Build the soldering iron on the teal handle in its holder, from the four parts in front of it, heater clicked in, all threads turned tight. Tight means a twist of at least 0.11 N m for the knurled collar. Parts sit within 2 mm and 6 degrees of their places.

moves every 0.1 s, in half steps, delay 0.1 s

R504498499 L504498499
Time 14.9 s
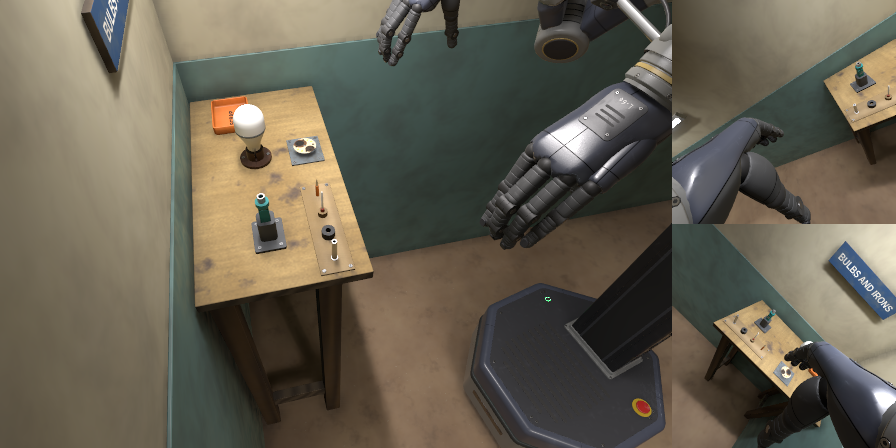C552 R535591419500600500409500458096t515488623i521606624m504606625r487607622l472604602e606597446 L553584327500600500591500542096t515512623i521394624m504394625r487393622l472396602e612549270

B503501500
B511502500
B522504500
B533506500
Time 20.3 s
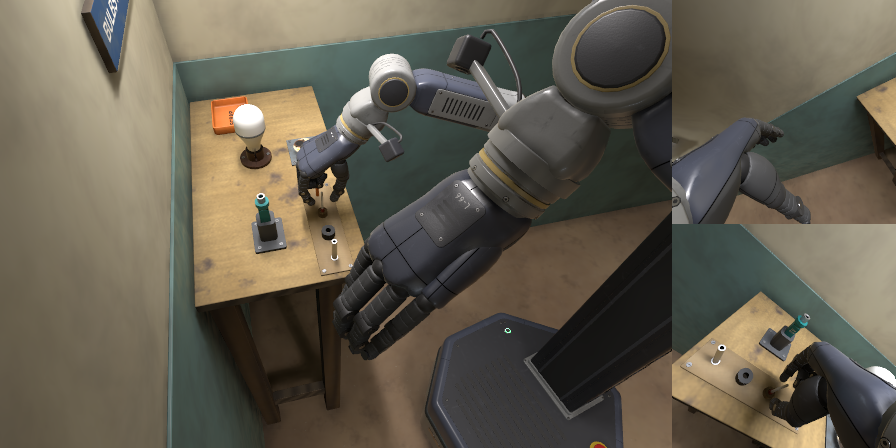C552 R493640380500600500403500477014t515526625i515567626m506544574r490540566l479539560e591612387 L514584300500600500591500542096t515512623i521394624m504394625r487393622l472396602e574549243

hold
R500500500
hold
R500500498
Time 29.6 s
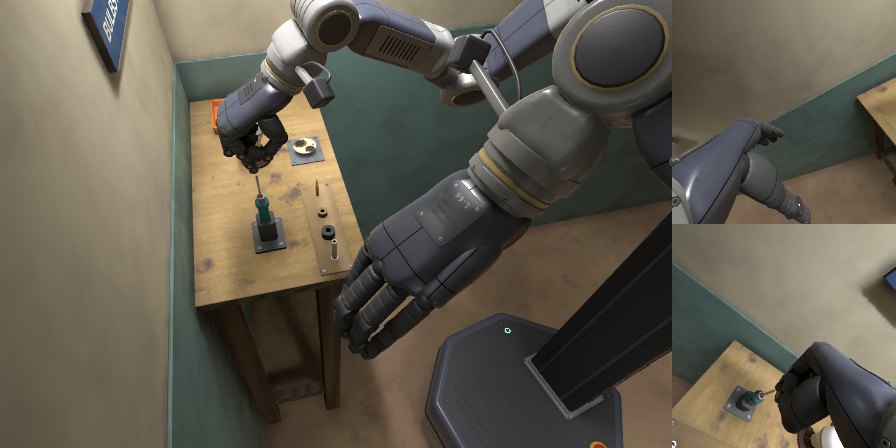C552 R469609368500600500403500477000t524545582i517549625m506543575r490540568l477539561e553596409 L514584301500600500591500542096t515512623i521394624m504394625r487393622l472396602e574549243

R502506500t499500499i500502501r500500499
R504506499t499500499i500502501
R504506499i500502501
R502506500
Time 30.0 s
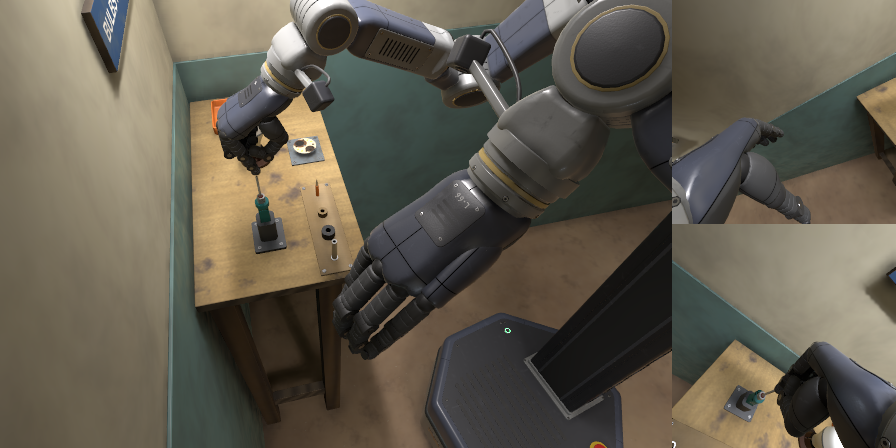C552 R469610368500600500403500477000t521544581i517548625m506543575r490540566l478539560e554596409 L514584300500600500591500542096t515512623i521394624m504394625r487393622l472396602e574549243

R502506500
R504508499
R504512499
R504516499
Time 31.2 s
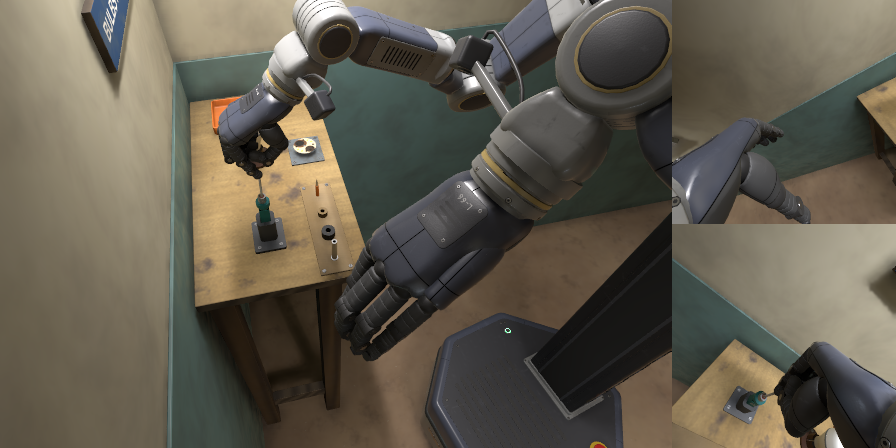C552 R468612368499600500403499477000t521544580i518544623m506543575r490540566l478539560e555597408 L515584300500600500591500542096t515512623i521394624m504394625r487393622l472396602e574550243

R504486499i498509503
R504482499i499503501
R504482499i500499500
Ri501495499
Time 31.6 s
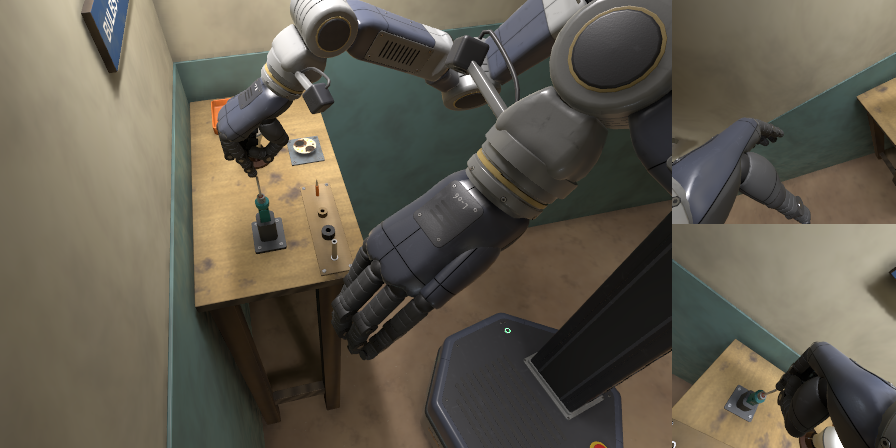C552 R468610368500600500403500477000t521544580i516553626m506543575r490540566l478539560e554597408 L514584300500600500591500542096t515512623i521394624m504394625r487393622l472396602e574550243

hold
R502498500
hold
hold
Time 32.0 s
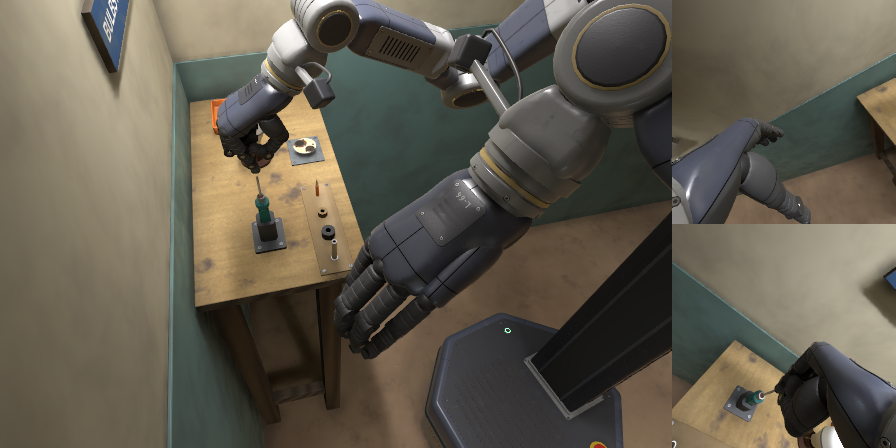C552 R469609368500600500403500477000t521544580i518547624m506543575r490540566l478539560e553596408 L514584301500600500591500542096t515512623i521394624m504394625r487393622l472396602e574549243

Rt500501507i499510503
Rt498494527i497529505
Rt495471542i497544503
Rt494447535i498548497
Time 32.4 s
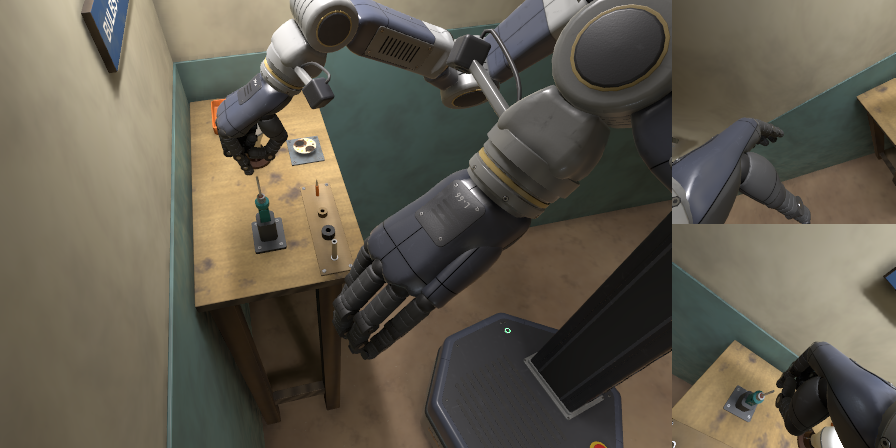C552 R469609368500600500403500477000t520543596i516564628m506543575r490540566l478539560e553596408 L514584300500600500591500542096t515512623i521394624m504394625r487393622l472396602e574549243

Rt496452518i500534495l501500500
Rt499469502
Rt500487498
hold
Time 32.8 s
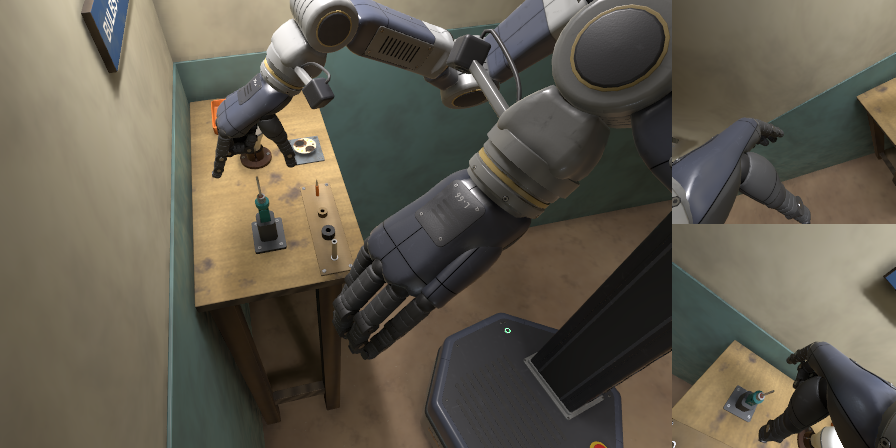C552 R468609368500600500403500477067t516491624i515604624m506543575r490540566l479539560e553596408 L514584300500600500591500542096t515512623i521394624m504394625r487393622l472396602e574549243

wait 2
R515488511t500504501i500496501
R529480528t500512501i500488501e516500515
R546492549t500513501i500488501e541512517
R558514565t500513500i500491499e564528510
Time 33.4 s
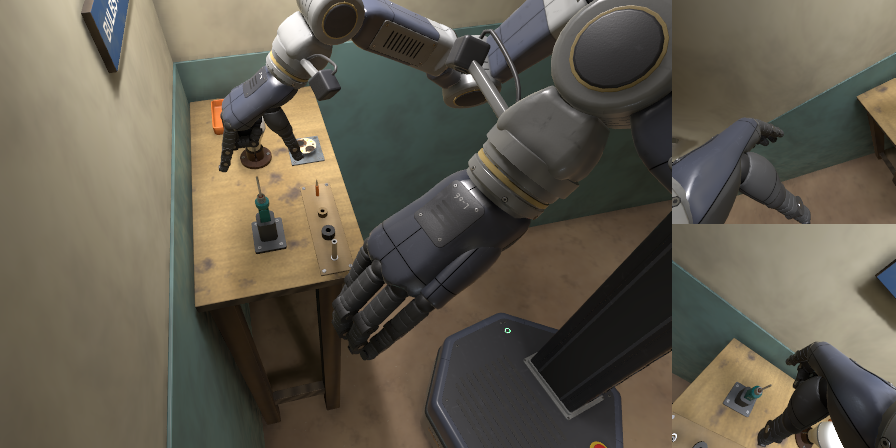C552 R471607371500600500403500477064t516492624i515599626m506543575r490540566l479539560e555596410 L514584300500600500591500542096t515512623i521394624m504394625r487393622l472396602e574549243

R562536566t499512500i500491499
R557550561t499513500i500489500
R546566551t500514500i500487500
R538578541t500512500i500487500
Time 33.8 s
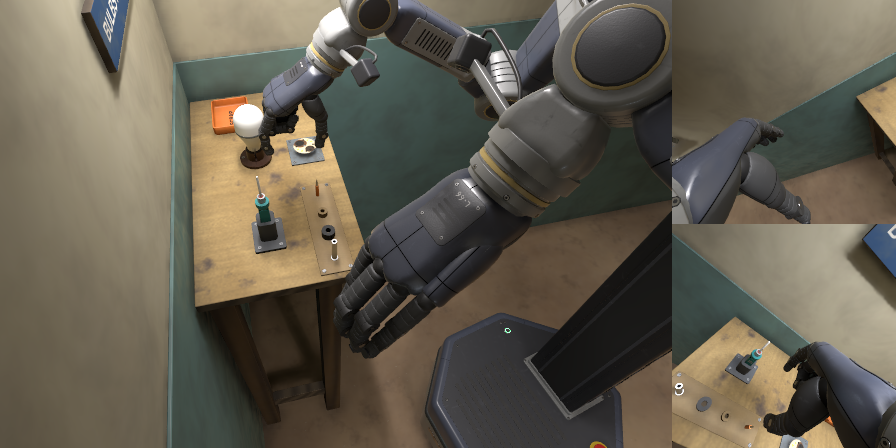C552 R483614386499600500403499477041t515508624i515585625m506543575r490540566l479539560e572604409 L514584301500600500591500542096t515512623i521394624m504394625r487393622l472396602e574549243

R527588527t500510500i500488500
R516590515t500509500i500489500
R508580506t500508500i500495500
R504566501t500502500i500496500
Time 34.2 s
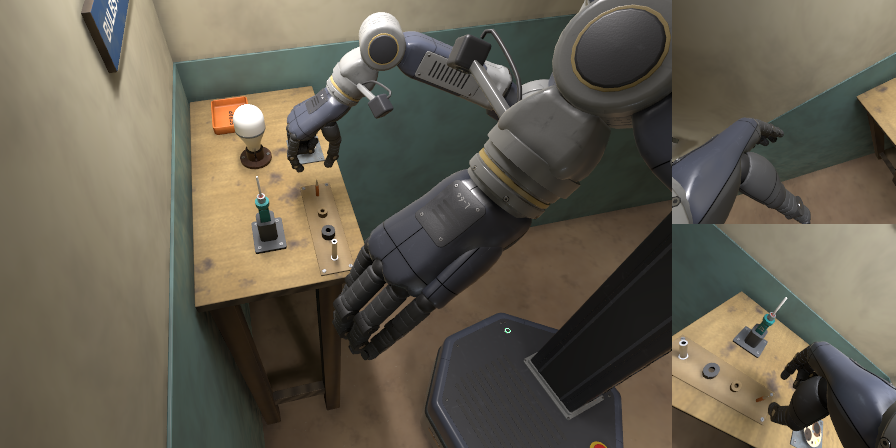C552 R489633392500600500403500477020t515522624i515570625m506543574r490540566l479539560e586610397 L514584300500600500591500542096t515512623i521394624m504394625r487393622l472396602e574549243

R504546501t500503500
R502528500t500499500i500498500m500500499r500500499
R502512500t500502500m500501500r500500499
Ri500498500m500500499
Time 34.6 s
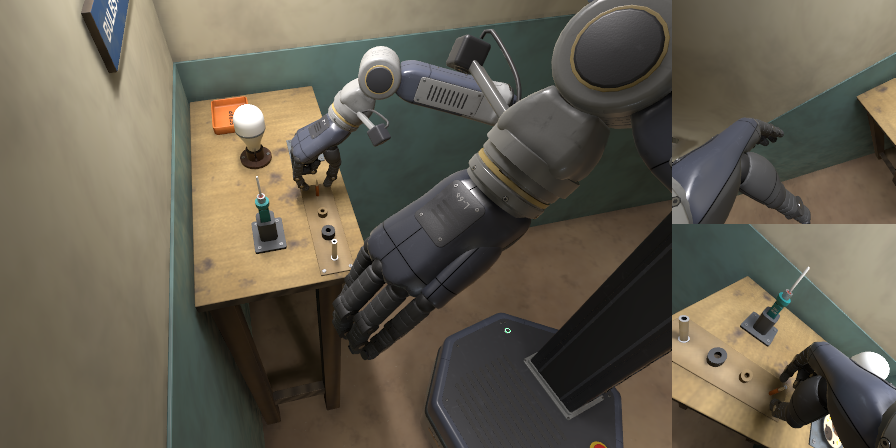C552 R489644392500600500403500477014t515526624i515567625m506543574r490540566l479539560e589612392 L514584300500600500591500542096t515512623i521394624m504394625r487393622l472396602e574549243

Rt500501500i500499500m500500501r500500501
Rt500501500i499500500
Ri500501500
R503500497
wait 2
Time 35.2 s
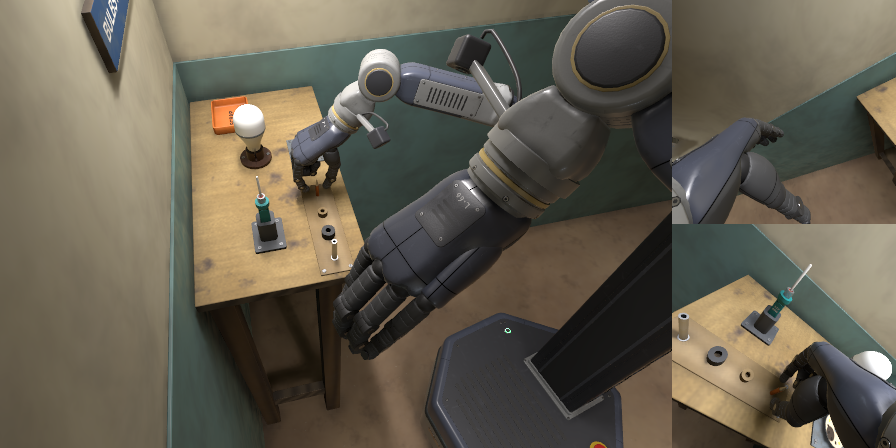C552 R489645392500600500403500477013t515527624i515566626m506543575r490540567l479539560e589612392 L514584300500600500591500542096t515512623i521394624m504394625r487393622l472396602e574549243

hold
Rt500505500i500495500
hold
Rt500505500i500495500
Rt500505500i500494500
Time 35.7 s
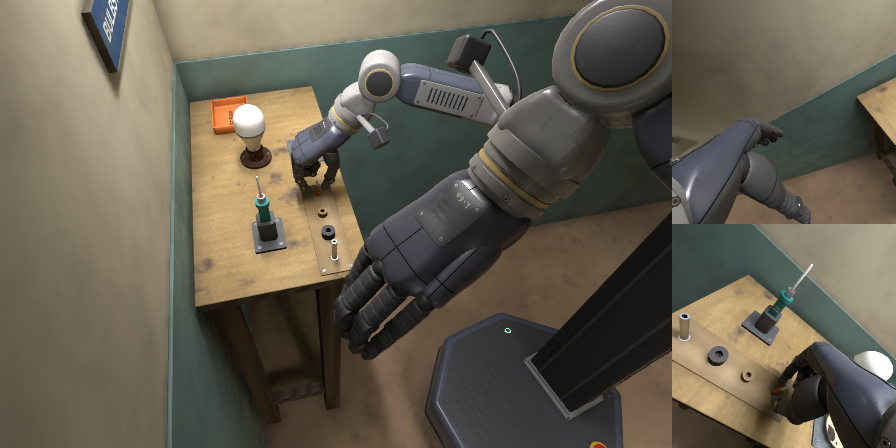C552 R489645392500600500403500477007t515531624i516562626m506543575r490540567l479539560e589612392 L514584300500600500591500542096t515512623i521394624m504394625r487393622l472396602e574549243

Rt500504500i500494500
Rt500505500i501494500
Rt500505500i501494500
Rt500505500i501494500
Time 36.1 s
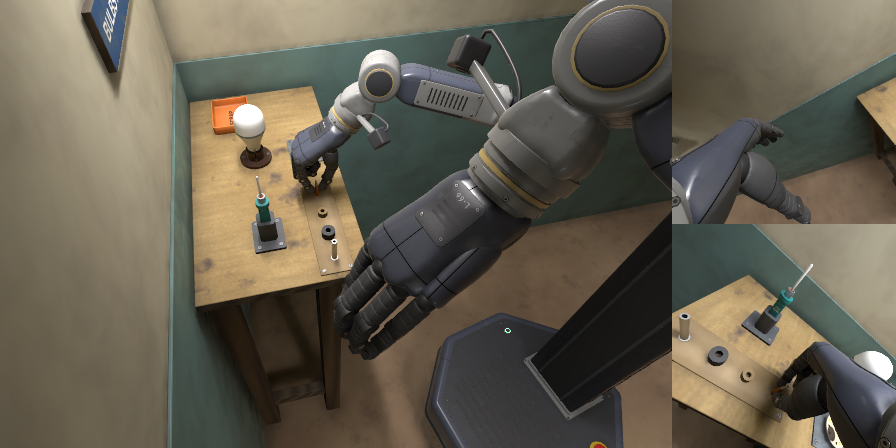C552 R489645392500600500403500477000t515536625i516556626m506543575r490540567l479539560e589612392 L514584300500600500591500542096t515512623i521394624m504394625r487393622l472396602e574549243

Rt500501499i500497499m500500499r500500499
Rl500500499
R502498500i500499499m500500498r500500498
R502496500i500501499
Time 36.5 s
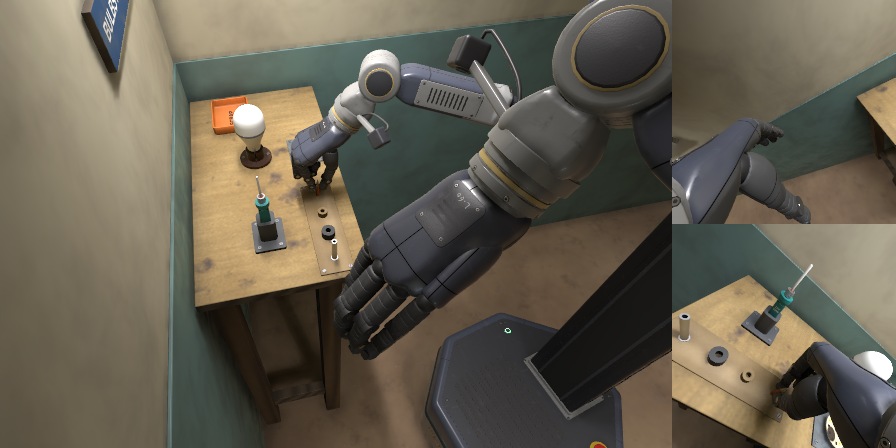C552 R489645392500600500403500477000t515534625i516553626m506543574r490540566l479539559e589612392 L514584300500600500591500542096t515512623i521394624m504394625r487393622l472396602e574549243

R504494499i500501499
R504490499
R504490499
hold
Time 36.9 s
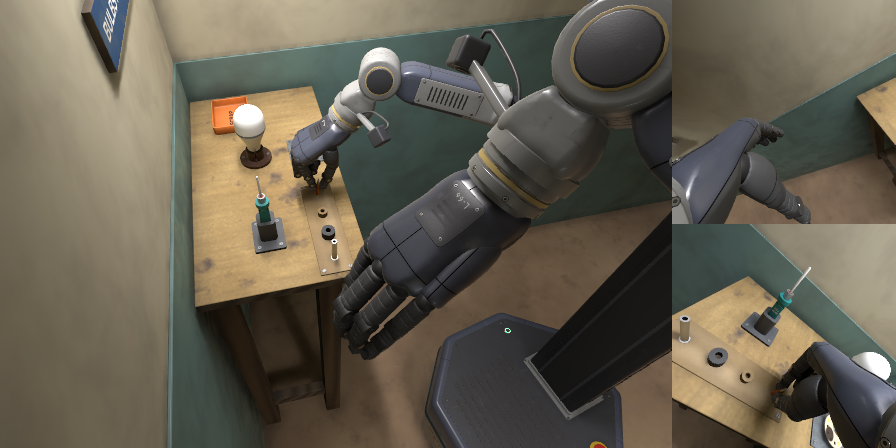C552 R489644392500600500403500477000t515534625i516552626m506543573r490540565l478539559e589612392 L514584300500600500591500542096t515512623i521394624m504394625r487393622l472396602e574549243

hold
hold
R500496500
R498492500e496496517
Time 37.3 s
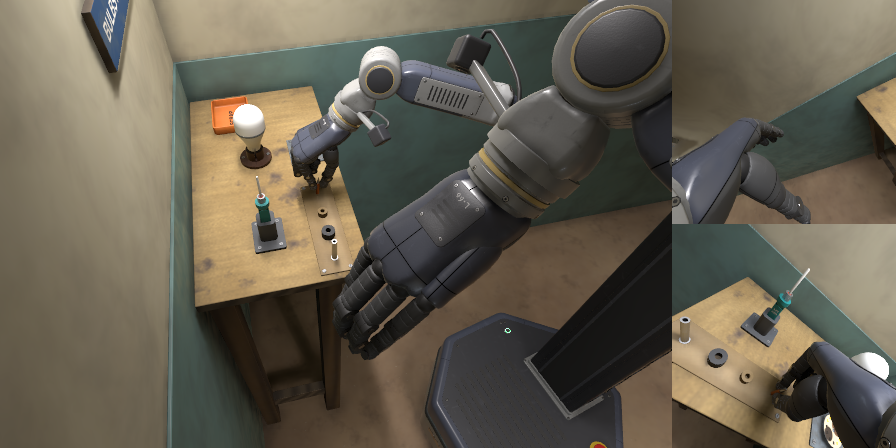C552 R489643392500600500403500477000t515534625i516552626m506543573r490540565l478539559e589612392 L514584300500600500591500542096t515512623i521394624m504394625r487393622l472396602e574549243

R500486500
R502476500
R502450498
R499424496
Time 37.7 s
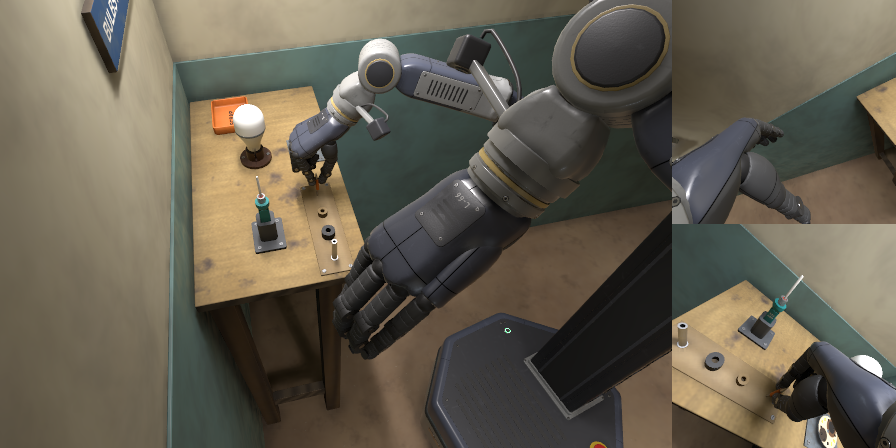C552 R489639392500600500403500477000t515534625i517552626m506543573r490540565l478539559e588611395 L514584301500600500591500542096t515512623i521394624m504394625r487393622l472396602e574549243

R495406489
R488398482
R477400470e428466563
R468408460498500500500e418458555
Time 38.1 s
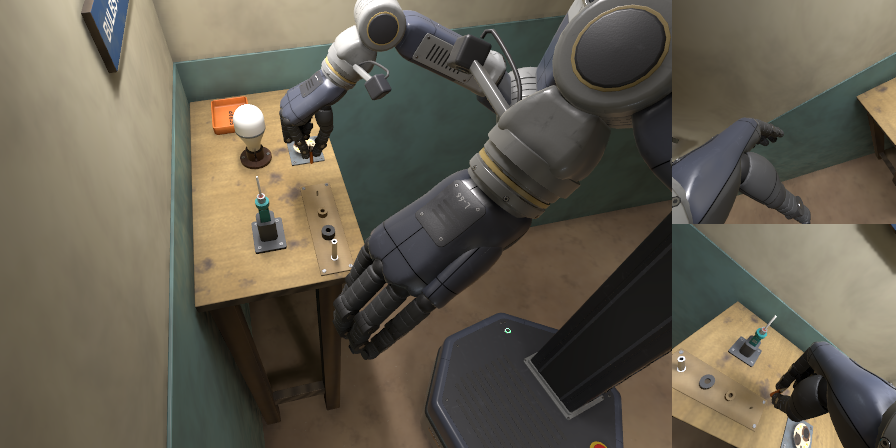C552 R486619389500600500403500477000t515534625i517552626m506543573r490540565l478539559e579608404 L514584300500600500591500542096t515512623i521394624m504394625r487393622l472396602e574549243

R457426444e412454536
R446446432e409454516
R446474432e424464499
R451496439
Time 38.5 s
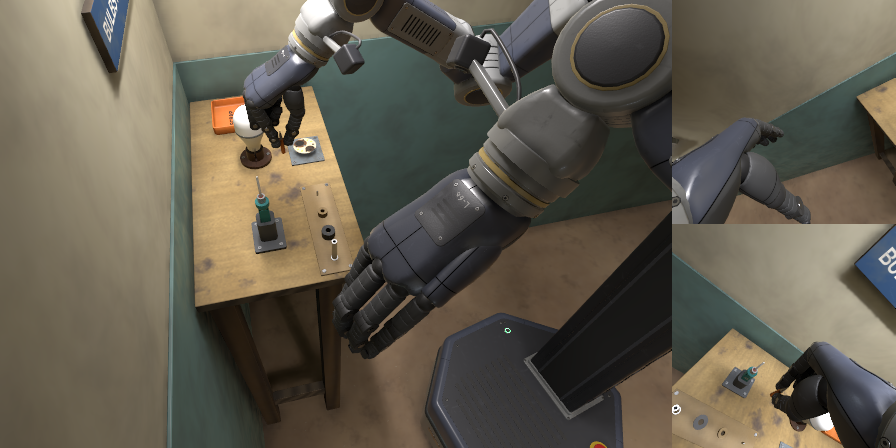C552 R475604377500600500403500477000t515534625i517552626m506543573r490540565l478539559e560598413 L514584301500600500591500542096t515512623i521394624m504394625r487393622l472396602e574549243

R463508455
R477510470
R493508485
hold
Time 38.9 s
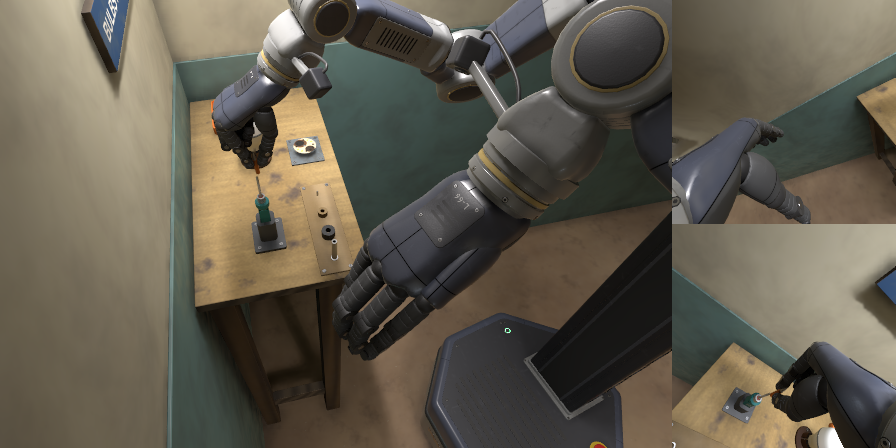C552 R468606368500600500403500477000t515534625i517552626m506543573r490540565l478539559e551594410 L514584300500600500591500542096t515512623i521394624m504394625r487393622l472396602e574549243

hold
hold
R502500502497500505500
R502502502495500507500
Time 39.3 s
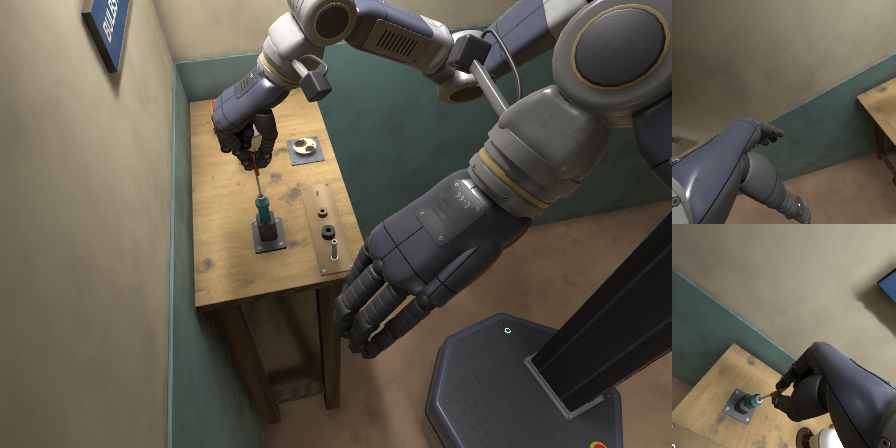C552 R468607368499600499403499477000t515534625i517552626m506543573r490540565l478539559e551594409 L514584301500600500591500542096t515512623i521394624m504394625r487393622l472396602e574549243

R502502502
R502504500
R504506499
R503506497
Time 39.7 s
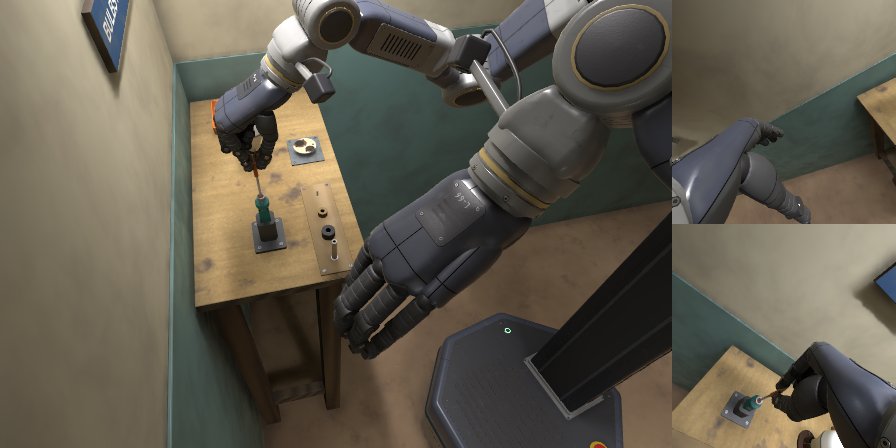C552 R467608368497600497403496478000t515534625i517552626m506543573r490540565l478539559e554596409 L514584301500600500591500542096t515512623i521394624m504394625r487393622l472396602e574549243

R502502500500500502500
hold
R504498499
hold
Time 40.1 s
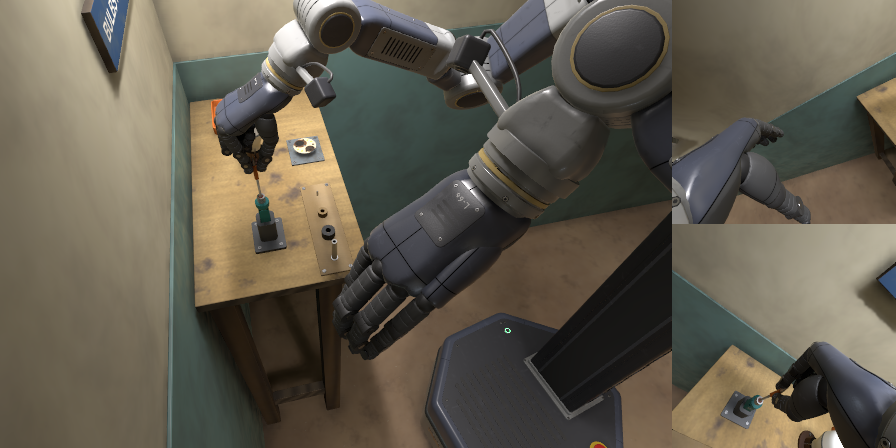C552 R467609368496600497403495477000t515534625i517552626m506543573r490540565l478539559e555597409 L514584300500600500591500542096t515512623i521394624m504394625r487393622l472396602e574549243

hold
hold
R504506499
R504514499
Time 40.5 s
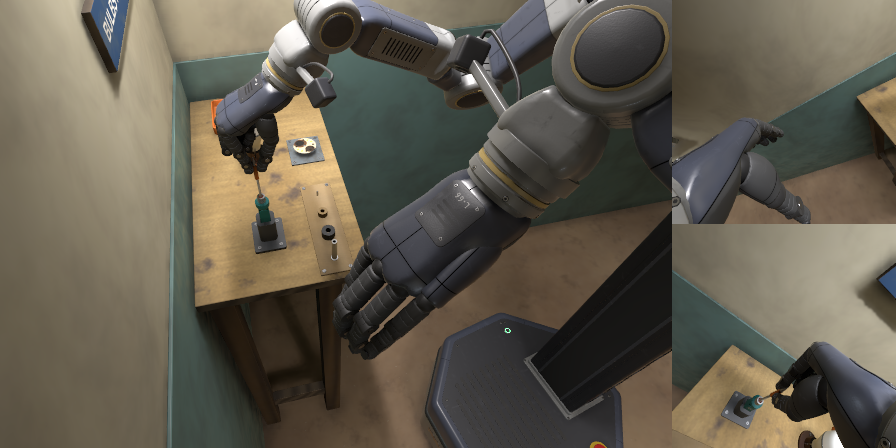C552 R467609368496600497403495477000t515534625i517552626m506543573r490540565l478539559e555597409 L514584300500600500591500542096t515512623i521394624m504394625r487393622l472396602e574549243

R502516500
R502516500
R502514500
R504510499
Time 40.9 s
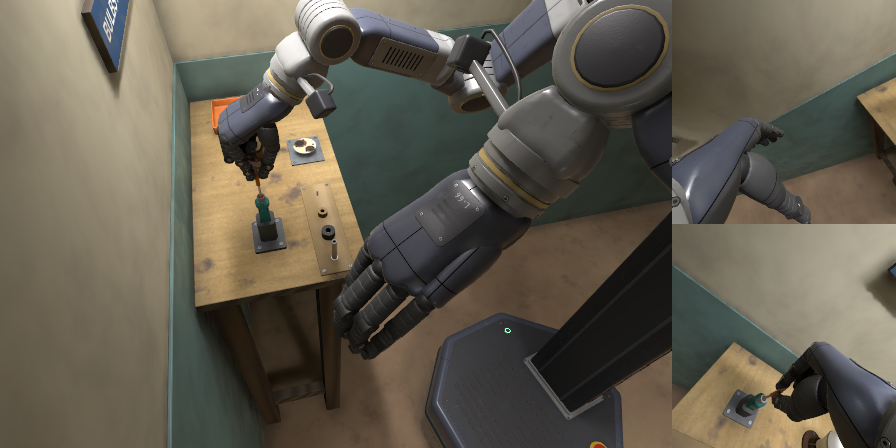C552 R468613368496600497403496477000t515534625i517552626m506543573r490540565l478539559e556598408 L514584300500600500591500542096t515512623i521394624m504394625r487393622l472396602e574549243

R504504499
R504502499
hold
hold
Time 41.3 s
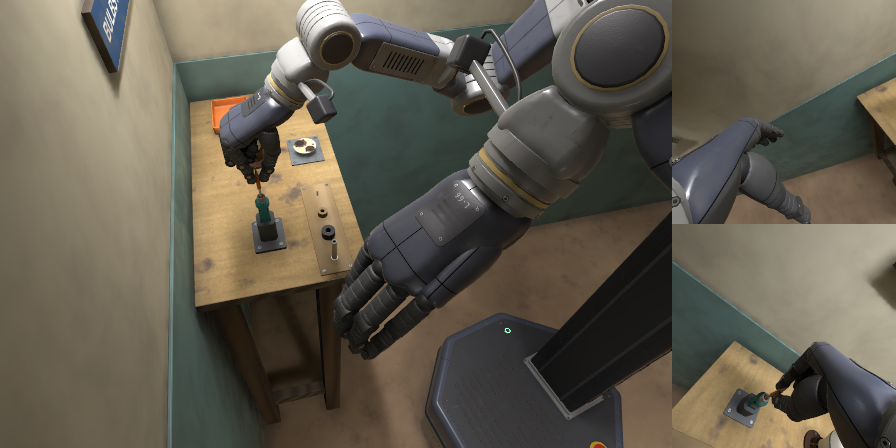C552 R468614368496600497403495478000t515534625i517552626m506543573r490540565l478539559e557599408 L514584300500600500591500542096t515512623i521394624m504394625r487393622l472396602e574549243

hold
Rt501502500
R502498500500502500500t500499500i500501500
R502496500500500500500t500498500i500502501
R502492500t500497500i500504501
R502474500502498498500t500497500i499506501
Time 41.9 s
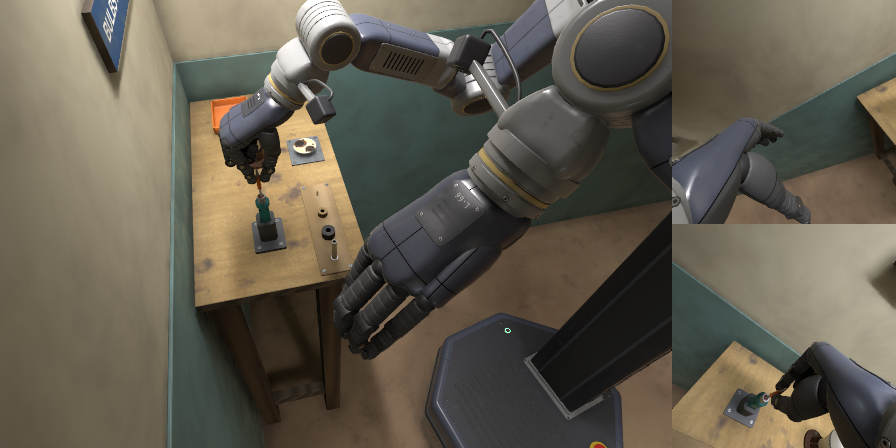C552 R468614368496600497403496478000t515532625i517551625m506543573r490540565l478539559e557599408 L514584300500600500591500542096t515512623i521394624m504394625r487393622l472396602e574549243

R503458497503500495500t500494499i498513500
R503456497503500495500t500493500i498518501m500500501r500500501l500500501e466472512
R502464498503500497500t500497499i499512499e470474511
R502478500t500501500
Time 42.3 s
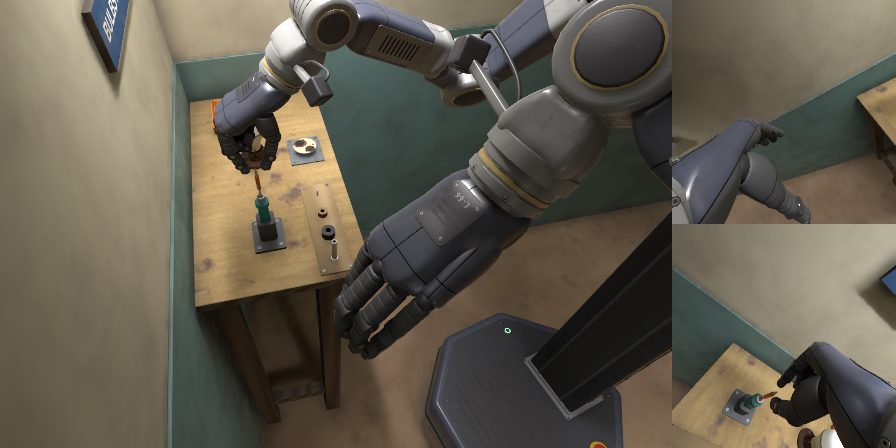C552 R468607368499600499403499477011t515526624i515561626m506543573r490540565l478539559e552595409 L514584300500600500591500542096t515512623i521394624m504394625r487393622l472396602e574549243

Ri500500499m500500501
hold
hold
Rt500499501i500502501m500500501
Rt500491502i500512502m499501511
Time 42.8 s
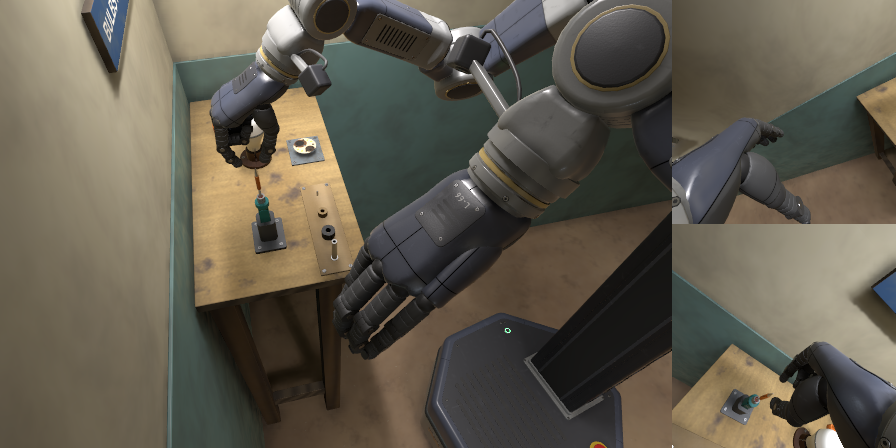C552 R468605368499600500403499477013t515527624i515566625m506543574r490540566l478539559e550593410 L514584301500600500591500542096t515512623i521394624m504394625r487393622l472396602e574549243

Rt500477502i501524502m498513534
Rt500467499i504532499m498542547
Rt500469497i508528497m500555539
Rm502550518
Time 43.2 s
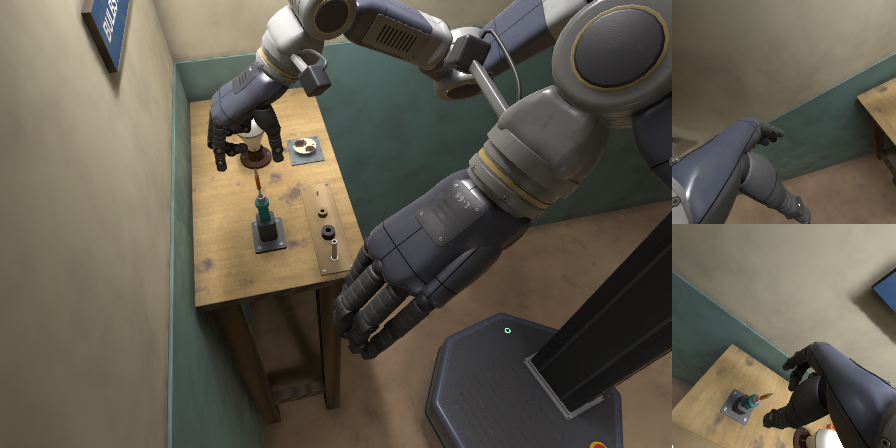C552 R467605368499600500403499477064t515501626i517595627m504566617r490540566l478539559e550593410 L514584300500600500591500542096t515512623i521394624m504394625r487393622l472396602e574549243

Rm502528503
Rm501512499
hold
hold
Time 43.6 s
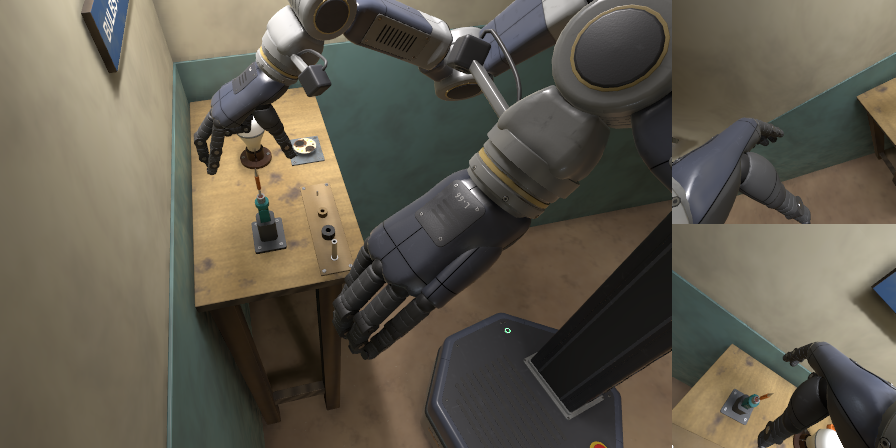C552 R467605368499600500403499477096t515488623i523604625m506605625r490540566l478539559e550593410 L514584300500600500591500542096t515512623i521394624m504394625r487393622l472396602e574549243

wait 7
R506496499t500503501i501500500m500499500
R519486492t500514501i500491500m500491500
R538482485t500516501i500489500m500488500
R564496475i500490500m500488500
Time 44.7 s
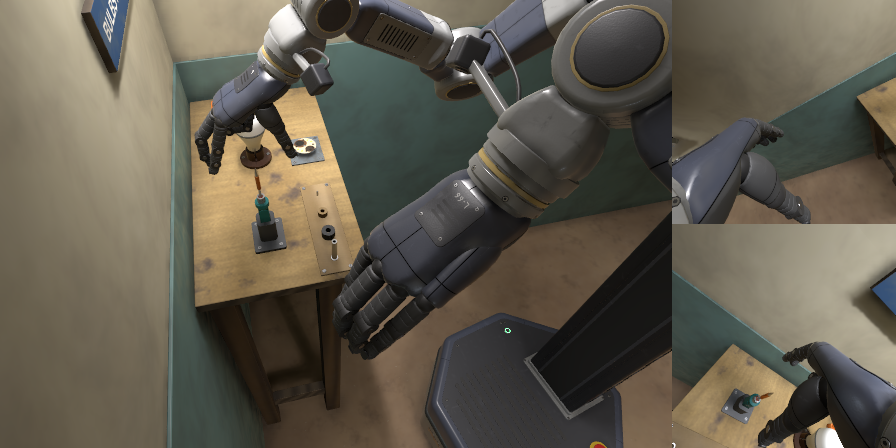C552 R469604368499600500403499477096t515492624i524602626m506604625r490540566l478539559e551594410 L514584301500600500591500542096t515512623i521394624m504394625r487393622l472396602e574549243

R583516467t500510500i500490500m500488500
R586536464t500513500i500488500m500488500
R581552469502500498500t500515500i500489500m500488500
R568566474t500512500i500489500m500488500e584542465
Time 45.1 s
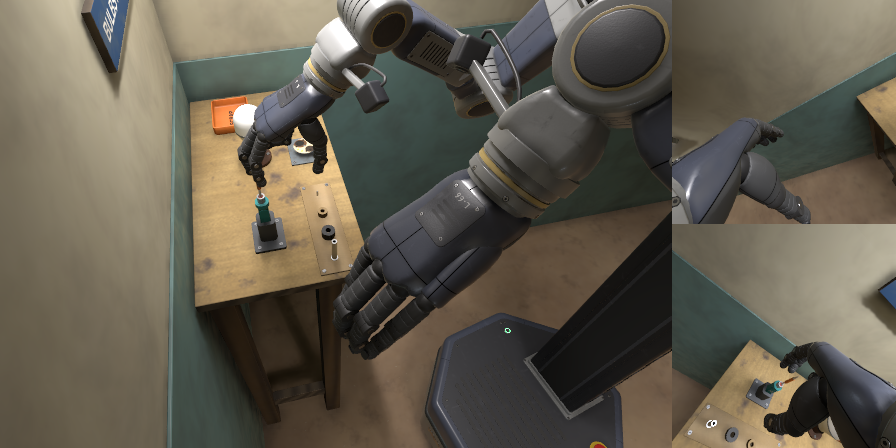C552 R485607361499600500403499478063t515509625i523586626m506588625r490540566l478539559e561601406 L514584300500600500591500542096t515512623i521394624m504394625r487393622l472396602e574549243

R554578478t500510500i500488500m500488500e594540454
R541588483t500509500i500488500m500488500e599536439
R528590490t500499500i500499500m500499500e593526430
R515580495t501500500i500499500m500499500l501500499
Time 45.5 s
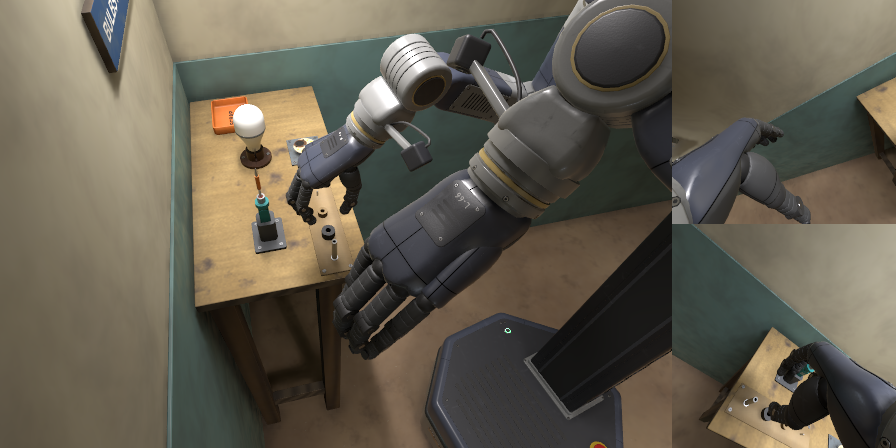C552 R497624357500600500403500477035t515523625i523572626m506573625r490540566l478539559e582611395 L514584300500600500591500542096t515512623i521394624m504394625r487393622l472396602e574549243

R507566496t501500500i500499500m500498500l501500500
R504548499t500502500i500496500m500497500
R502532502r500500499l500501500
R502514502t500501500r500500501
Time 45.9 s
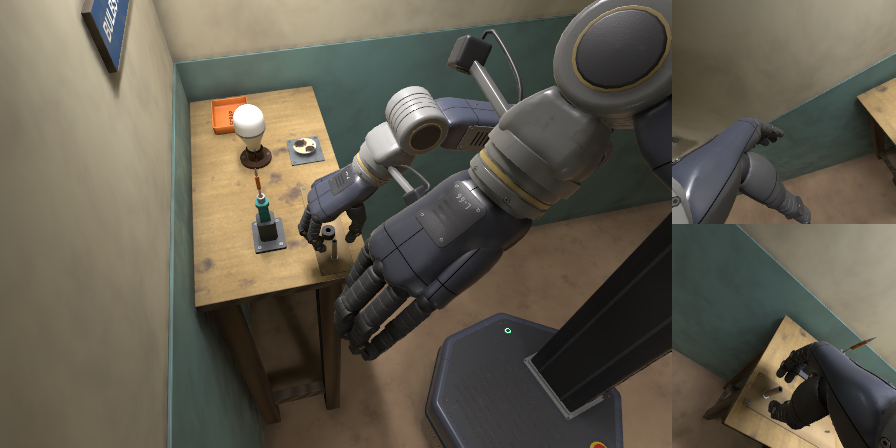C552 R498639355500600500403500477032t515523625i523570626m506570625r490540566l479539559e594612383 L514584300500600500591500542096t515512623i521394624m504394625r487393622l472396602e574549243

Rt500502500i500499500m500499500r500500499
Rt500503500i500498500m500497500r500500501l500500501
Rt500502500m500499500r500501500l500499500
Rt500504500i500495500m500496500r500500501
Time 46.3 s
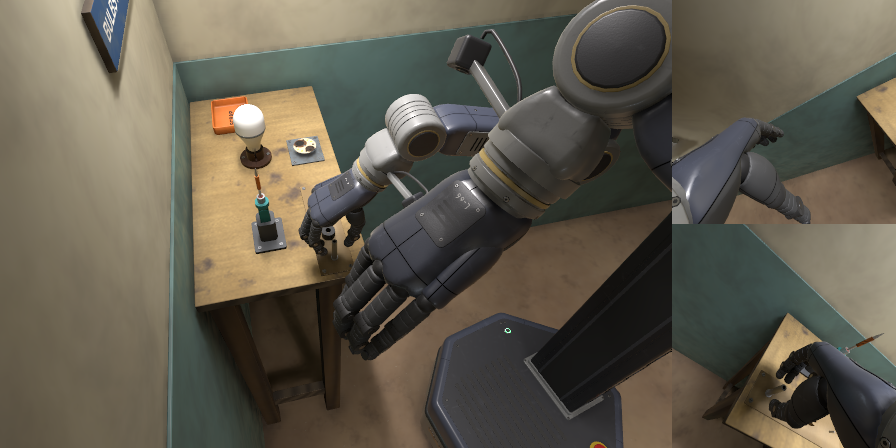C552 R498641356500600501403500477029t515525625i523568626m506569625r490540565l479540559e596612382 L514584300500600500591500542096t515512623i521394624m504394625r487393622l472396602e574549243

Rt500505500i500494500m500495500
Rt500505500i500494500
R502500502t500505500i500494500m500495500
Rt500505500i500494500m500495500
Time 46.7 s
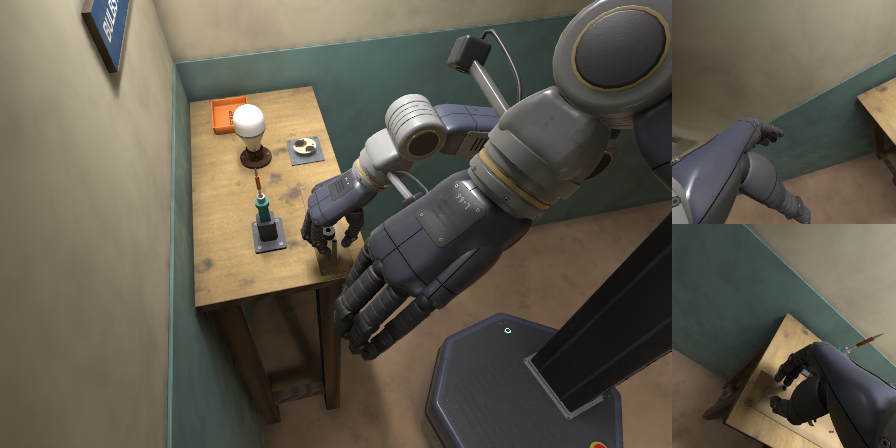C552 R498641356500600501403500477018t515530625i523562626m506564625r490540566l478539559e595612382 L514584300500600500591500542096t515512623i521394624m504394625r487393622l472396602e574549243

Rt500505500i500494500m500495500
Rt500505500i500493500m500495500
Rt500505500i500493500m500495500
Rt500505500m500495500
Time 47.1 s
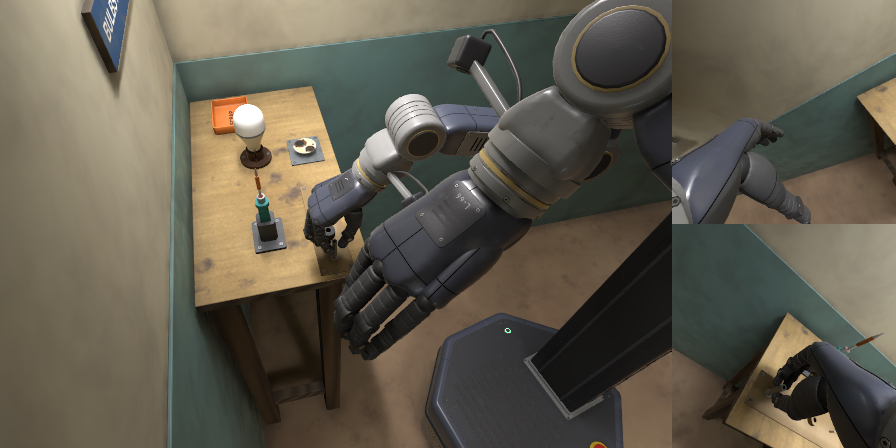C552 R498641356500600501403500477006t515535625i524555626m506559625r490540566l478539559e596612381 L514584300500600500591500542096t515512623i521394624m504394625r487393622l472396602e574549243

Rt500505500m500495500
Rt500504499i500497499m500499499r500500499
Rt500504498m500499498r500500498l500501499
Rr500500497l501501498
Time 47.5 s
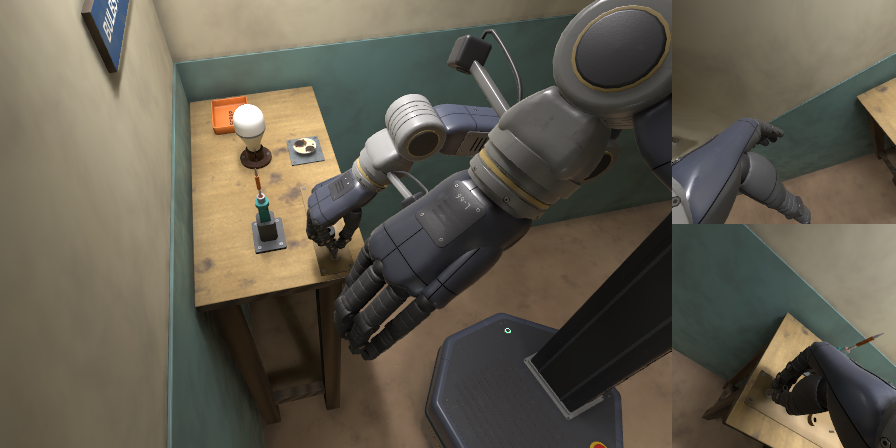C552 R498641356500600501403500477000t516538625i524551626m506555626r490540566l478539559e596612381 L514584300500600500591500542096t515512623i521394624m504394625r487393622l472396602e574549243

R502498500
R502494500m500497499r500501498l500500498
R502490500
R502488502
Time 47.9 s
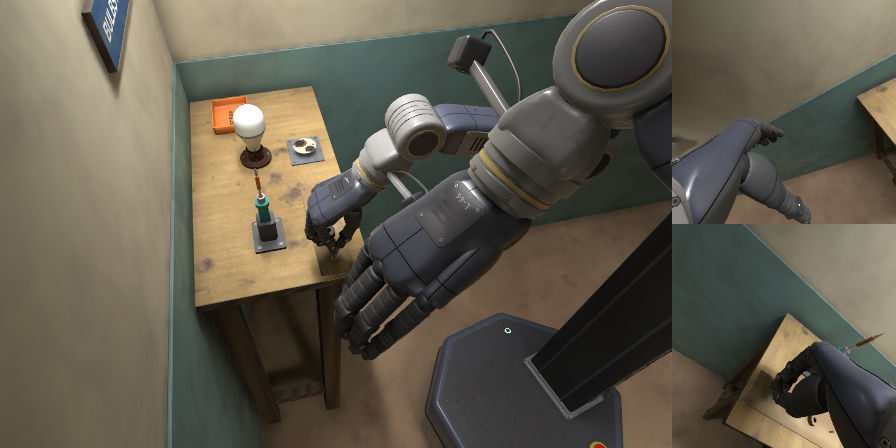C552 R498641356500600501403500477000t516539624i524550625m506556625r490540563l479540557e595612382 L514584300500600500591500542096t515512623i521394624m504394625r487393622l472396602e574549243

R504490501
hold
R502498500
hold
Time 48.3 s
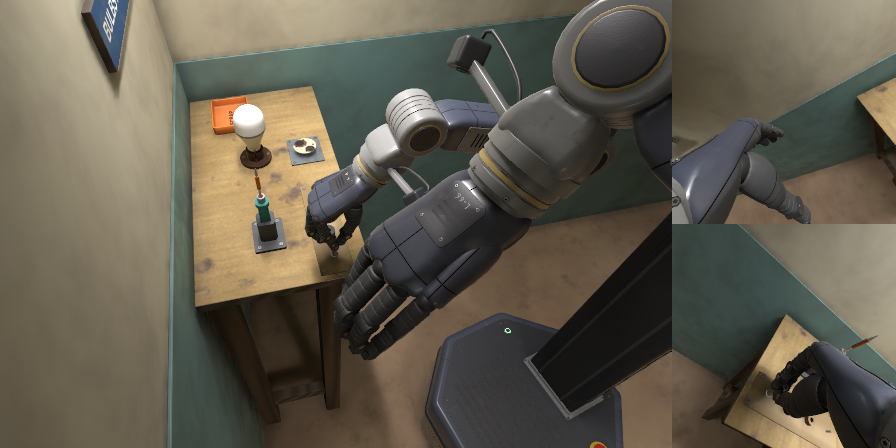C552 R499639356500600501403500477000t516538624i524550625m506556625r490541563l478539556e595612383 L514584300500600500591500542096t515512623i521394624m504394625r487393622l472396602e574549243

Rr500500499
hold
R504496499
R506492499
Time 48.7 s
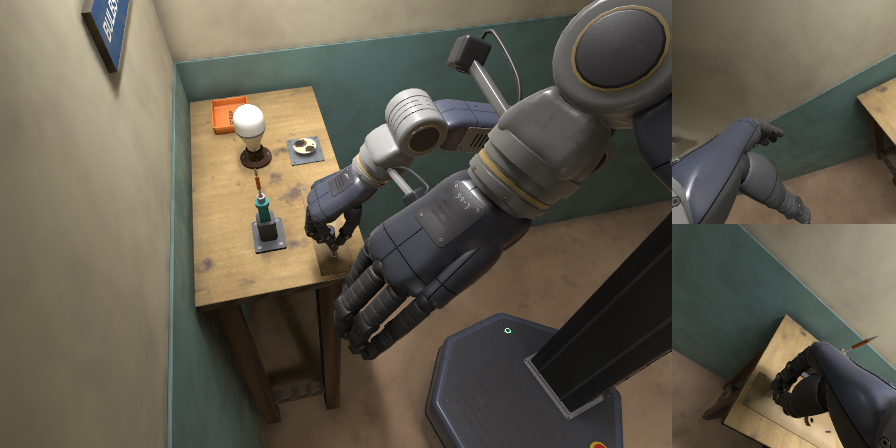C552 R498639356500600501403500477000t516538624i524550625m506556625r490541562l478539556e594612383 L514584300500600500591500542096t515512623i521394624m504394625r487393622l472396602e574549243

R506486499
R504478499
R502456500
R498434502498500502500
